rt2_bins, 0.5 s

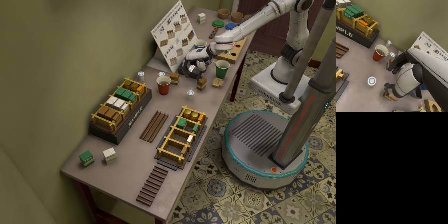R 329 539 138, 0 0 -100, 96 26 0, 45, tips 21 33 176, 34 100 178, 9 100 178, -14 58 93, -30 56 84. Base. Camera -485 1440 1188, 50 -44 -75, -65 -76 1

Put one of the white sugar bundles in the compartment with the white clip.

0 184 50 128 129 127 115 170 128 128 128 128 128 128 128 128 128 128 128 128 128 128 128 128 128 128
